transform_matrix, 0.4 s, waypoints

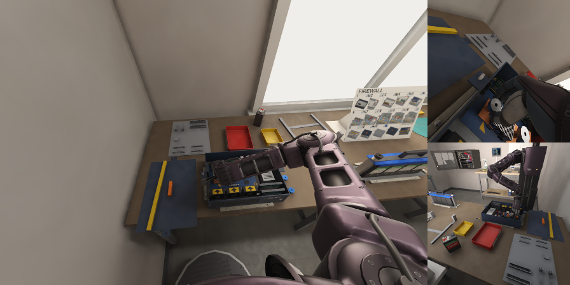R 456 -101 59, 0 1 -100, 100 -3 0, 18, tips 11 23 104, 20 55 105, 5 53 105, -8 33 52, -17 33 47. Base. Head -12 48. Camera 128 -20 659, 65 -14 -74, -21 -98 0
matrix: 0.033 0.999 -0.005 0.456 0.999 -0.033 0.005 -0.101 0.005 -0.005 -1.000 0.059; gripper: 0.018; thumb: 0.011 0.023 0.104; index: 0.020 0.055 0.105; middle: 0.005 0.053 0.105; ring: -0.008 0.033 0.052; little: -0.017 0.033 0.047
base: 0.000 0.000 0.000
head: -0.211 0.837

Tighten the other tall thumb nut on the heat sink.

matrix: 0.694 0.720 -0.004 0.456 0.720 -0.694 0.006 -0.099 0.002 -0.007 -1.000 0.058; gripper: 0.003; thumb: 0.015 0.035 0.101; index: 0.019 0.050 0.103; middle: 0.005 0.047 0.103; ring: -0.008 0.033 0.050; little: -0.017 0.033 0.044
